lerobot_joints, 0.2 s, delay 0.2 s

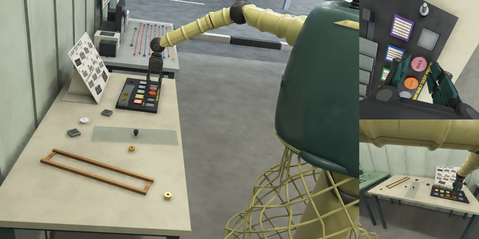R joints 92 49 50 64 -70 -57 -100, 847 -567 62, 0 0 -100, -95 -33 0, 50. Torso joints 844. Base. Camera 319 1169 835, 17 -86 -48, -96 -26 13
{"j1.pos": 92.2, "j2.pos": 48.7, "j3.pos": 50.5, "j4.pos": 63.8, "j5.pos": -69.8, "j6.pos": -57.2, "j7.pos": -100.3, "grip.pos": 45, "t1.pos": 844.5, "forward.pos": 0.0, "left.pos": 0.0, "turn_left.pos": 0.0}

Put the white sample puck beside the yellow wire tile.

{"j1.pos": 95.9, "j2.pos": 50.1, "j3.pos": 50.5, "j4.pos": 66.4, "j5.pos": -70.6, "j6.pos": -60.3, "j7.pos": -99.3, "grip.pos": 45, "t1.pos": 844.0, "forward.pos": -0.2, "left.pos": 0.0, "turn_left.pos": 0.0}
